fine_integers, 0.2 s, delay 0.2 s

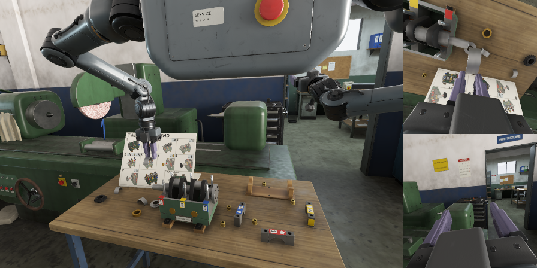R 535 -207 1333, 97 16 19, 14 -98 10, 80. L 306 416 1038, -1 0 -100, -9 100 0, 20. Base. Camera -452 -49 1370, 92 28 -28, 28 -96 -5
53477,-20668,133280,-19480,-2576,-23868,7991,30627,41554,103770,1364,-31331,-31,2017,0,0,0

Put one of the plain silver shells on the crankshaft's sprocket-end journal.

53483,-20666,133288,-19478,-2586,-23862,7991,30128,33338,101291,-54,-31399,69,0,-2,0,1
